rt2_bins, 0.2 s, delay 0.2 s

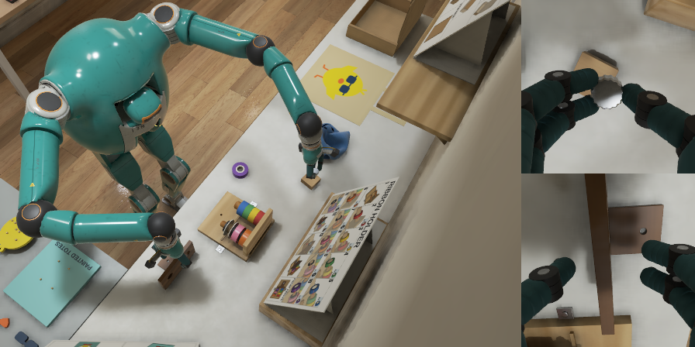R 529 -274 89, 0 -1 -100, -99 -10 0, 50, tips 0 -34 146, 12 33 147, -12 33 146. L 679 233 111, 19 8 -98, 33 -94 -1, 15, tips 0 18 145, 12 -15 145, -12 -14 146. Base. Camera 973 -454 1298, -31 41 -86, 78 63 2

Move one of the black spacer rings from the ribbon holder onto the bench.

0 118 147 141 115 102 143 55 128 122 128 128 135 128 128 134 128 128 128 128 128 128 128 254 128 128 128 128 127 128 128 128 128 128 128 128
